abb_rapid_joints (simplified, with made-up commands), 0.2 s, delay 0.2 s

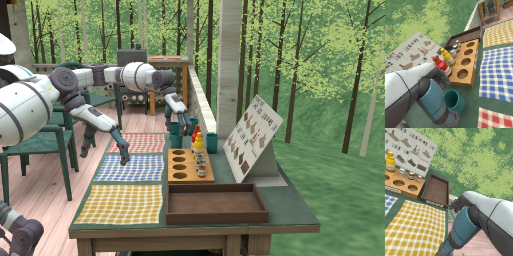R joints 123 48 -68 125 63 -96 70, 683 -119 198, 0 0 -100, 100 0 0, 119, tips 21 -14 152, 30 130 154, 6 130 155. L joints 129 78 -89 101 96 -57 -8, 740 450 104, -1 0 -100, -86 51 1, 79, tips 21 -8 153, 34 -108 155, 9 -108 154. Torso joints 285. Base. Camera 1215 -1056 633, -24 92 -31, 97 26 1
T_ROB_R: MoveAbsJ [122.7,47.9,-68.4,124.7,63.1,-96.4,70.2], v10, fine, tool0;
T_ROB_R: g_MoveTo 119.0;
T_ROB_R: Set_thumb [21.3,-13.5,151.9];
T_ROB_R: Set_index [30.0,129.6,153.6];
T_ROB_R: Set_middle [5.7,130.3,154.5];
T_ROB_L: MoveAbsJ [128.9,77.7,-89.2,101.3,96.4,-57.2,-8.2], v10, fine, tool0;
T_ROB_L: g_MoveTo 79.3;
T_ROB_L: Set_thumb [21.1,-8.3,152.9];
T_ROB_L: Set_index [34.0,-107.6,154.8];
T_ROB_L: Set_middle [9.1,-108.4,154.4];
Set_torso [284.9];
Set_base [0.0,0.0,0.0];

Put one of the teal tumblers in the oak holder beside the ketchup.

T_ROB_L: MoveAbsJ [126.9,77.8,-89.9,101.7,95.2,-54.6,-8.1], v50, fine, tool0;
T_ROB_L: g_MoveTo 79.5;
T_ROB_L: Set_thumb [21.2,-8.1,152.9];
T_ROB_L: Set_middle [9.1,-108.6,154.4];
